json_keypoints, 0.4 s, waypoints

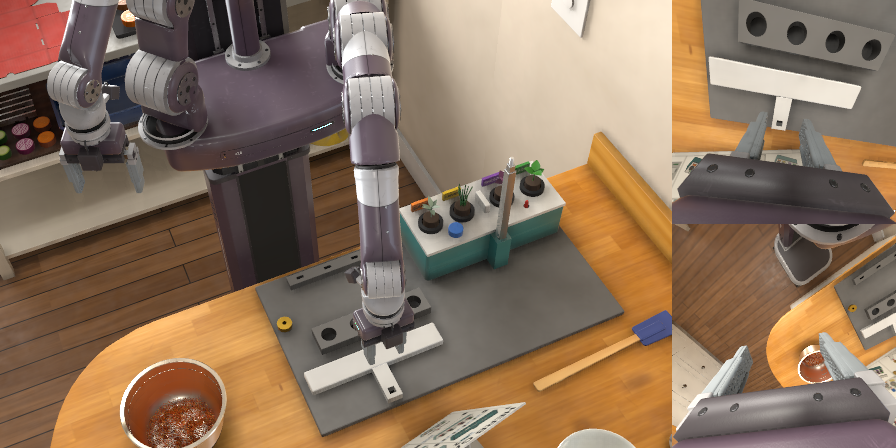R 182 -334 371, 0 0 -100, 42 91 0, 94. L 532 22 109, -1 0 -100, 0 100 0, 46. Base. Camera 1324 -329 1519, -60 21 -77, 38 92 -5
{"right": {"points": [182.0, -334.0, 490.8, 158.3, -386.2, 370.9, 206.1, -282.7, 370.7]}, "left": {"points": [533.8, 21.5, 229.5, 532.3, 54.8, 109.6, 532.5, -11.2, 109.4]}, "base": [0.0, 0.0, 0.000]}

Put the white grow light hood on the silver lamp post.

{"right": {"points": [182.9, -334.2, 490.7, 159.1, -386.3, 370.8, 206.9, -282.8, 370.5]}, "left": {"points": [532.2, 20.3, 147.2, 532.4, 53.3, 27.2, 533.1, -12.7, 27.2]}, "base": [0.1, 0.0, 0.000]}
